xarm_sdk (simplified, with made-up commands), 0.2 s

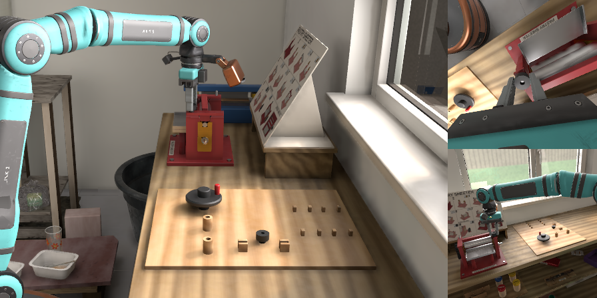R 321 643 968, 0 0 -100, -12 99 0, 30. Base. Camera 994 -902 1459, -32 88 -35, 94 35 2
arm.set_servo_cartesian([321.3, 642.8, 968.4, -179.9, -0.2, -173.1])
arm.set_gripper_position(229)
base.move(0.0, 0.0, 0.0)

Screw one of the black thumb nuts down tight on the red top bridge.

arm.set_servo_cartesian([321.1, 642.9, 968.1, -180.3, -0.2, -208.1])
arm.set_gripper_position(0)
base.move(0.0, -0.1, 0.0)
